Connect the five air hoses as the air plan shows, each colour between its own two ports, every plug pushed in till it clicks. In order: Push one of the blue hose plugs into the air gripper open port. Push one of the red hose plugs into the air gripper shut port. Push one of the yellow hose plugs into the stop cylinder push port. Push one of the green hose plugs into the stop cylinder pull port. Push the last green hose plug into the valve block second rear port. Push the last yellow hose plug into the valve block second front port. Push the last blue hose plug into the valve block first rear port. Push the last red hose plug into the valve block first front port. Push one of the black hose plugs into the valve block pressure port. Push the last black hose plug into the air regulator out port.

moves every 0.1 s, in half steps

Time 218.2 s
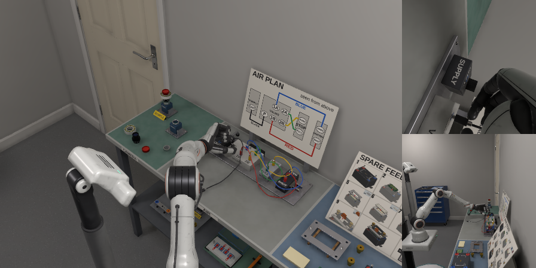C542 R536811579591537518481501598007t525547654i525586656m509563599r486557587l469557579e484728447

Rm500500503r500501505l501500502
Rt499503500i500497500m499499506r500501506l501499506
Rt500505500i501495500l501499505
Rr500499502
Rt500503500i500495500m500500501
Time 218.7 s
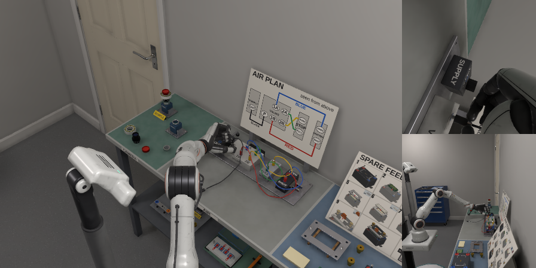C542 R536811579591537518480501598000t525552654i526582657m509562605r486557594l470556584e484728447

Rt500502500i500495500
Rt500503500i500498500
Rt500501499i500497498
R500502496t501506497i502492496m500500497r500500497l500500497
R502506495t502511494i503488493m500499495r500500496l501500496
R502512495t502513493i503486492r500500496l501501496
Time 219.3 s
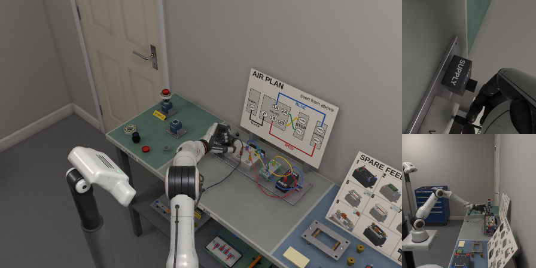C542 R536811579591536518480500598000t525554654i527579656m509561602r486557591l470556582e484728447

R502518493t502515492i503484491m500500495r500500496l501501496
R501522491498500501500t503516492i503482490m500500495r500500496
R503526490m500500496r500501496l500501497
R503526490t503516492m500500496r500501496l500501497
Rm500500496r500501496l500501497
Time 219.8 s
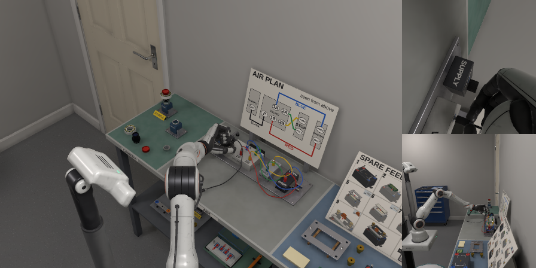C542 R535812579591537518480499598000t522555653i526580656m509561595r486558585l470557576e484729447

R502514495m500500496r499501496l500501497
R502506495m500501497r499501497l500501497
R503498497
R501490497m500502498r500502498l500501499
R501490497
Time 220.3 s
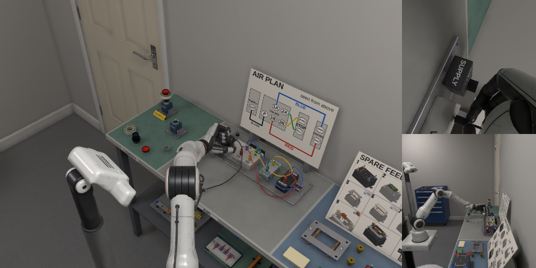C542 R536812579591537518481501598000t524555653i526579656m509562590r486559580l469559572e484728447

hold
hold
Rm500501500
Rt501511495i502489494m500500503r500499502l501499502
R499498496t499500499i500499498m500499506r500499505l501498505
Rt499493501i499507501m500498512r500499509l502496508
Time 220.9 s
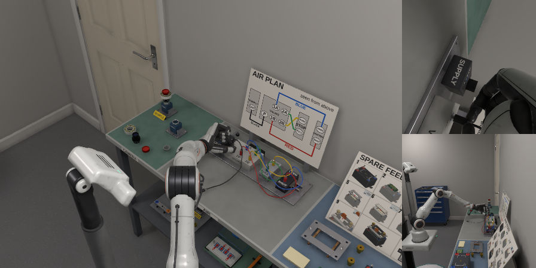C542 R536811579591537518481501598000t525554653i526579656m509563592r486559582l469558575e484728447

Rt499492501i499508501m500499507r500498506l501497509
Rt499493502i499507501m500500504r500499503
Rt500497501i500502500m500500503r500500503l500500504
Rt500500501r500500503
Rt500501500i500499500m500500503r500500503
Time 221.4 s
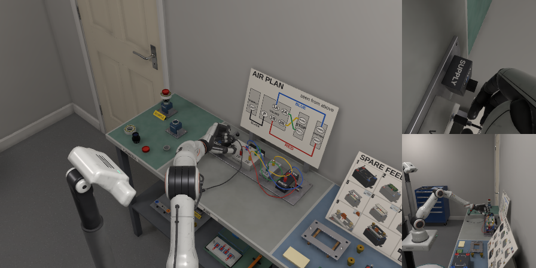C542 R536811579591537518480501598007t524546655i525587657m509561602r486558591l470555584e484728447

R504496500m500500503r500499502
R508496503t500504499i500497500r500499502
Rt500505500i500495500
Rt500504500i500495500
Rt500503500i501495500
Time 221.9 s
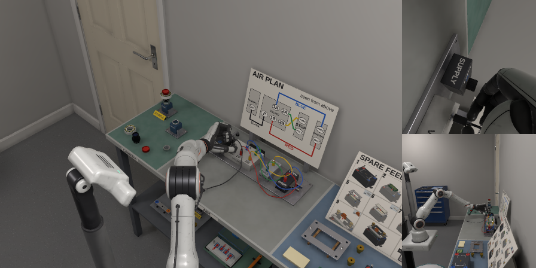C542 R537811580591537518480501598000t524551655i525583657m509561605r486557593l470555585e484729447

Rt500498500i501495500
Ri501495500
Ri500495500
Rt500504498i500497498
Rt501511495i501492494m500501497r500501497l500501497
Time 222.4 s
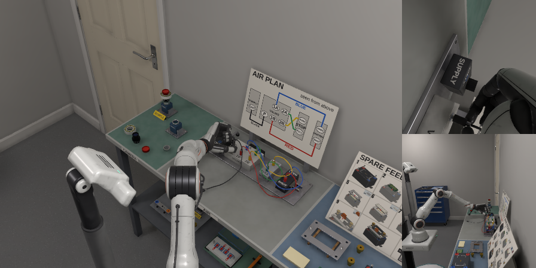C542 R537811580591537518480501598000t524550655i526577657m509561605r486557593l470555585e484729447

Rt502512495i502491494m500500495r500500496l501501496
Rt501508497i501493496r500500496
R499502496t501509497i502491496m500500495r500500496l501501496
R499508496t501511496i502489495m500500496r500500496
R500512494t502513494i503487493m500500496r500501496l500501497
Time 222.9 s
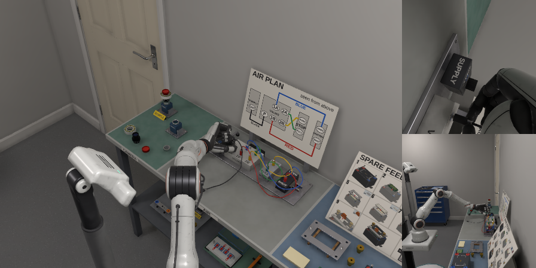C542 R537811580591537518480500598000t524554654i527576656m509562597r486557587l470557579e484729447

R502518493t503515493i503485492m500500496r499501496l500501497
R501524491t503516492i503483490m500500496r499501496l500501497
R500530489t503517491i502482489m500500496r499501496l500501497
R501530491m500501496l500501497
Rt504516492r500502498
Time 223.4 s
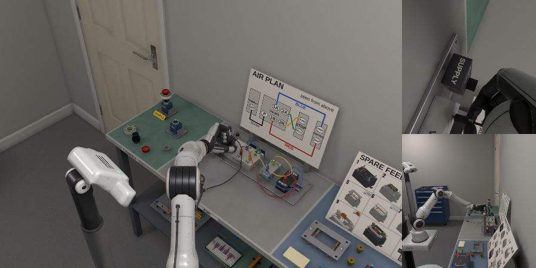C542 R537811580591537519481499598000t523556652i527577656m510562591r486559581l469559574e484729448

R500522494m500502498
R498512494
R499504496r499502499
R499496496
R499496496
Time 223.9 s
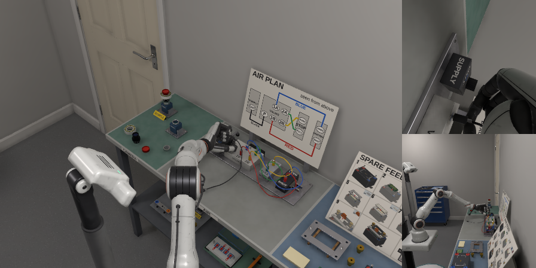C542 R537811580591538518480500598000t524556653i527575655m510564589r485561580l469559573e484729447

hold
R494498496
Rt503515492i503485491
hold
Ri503485491
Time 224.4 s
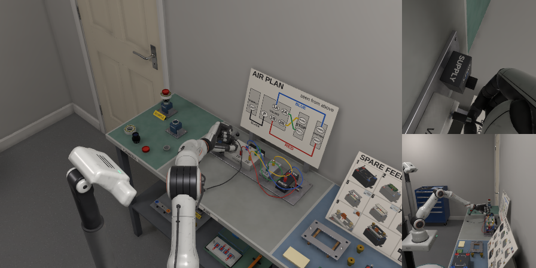C542 R538811580591537518481500598000t523559653i527571655m510564589r485561580l469559573e485729447

Rt504516492
R499498498500500500500i503484491
Ri504484490
R499498496t504517491
Ri503483489
Ri504483489
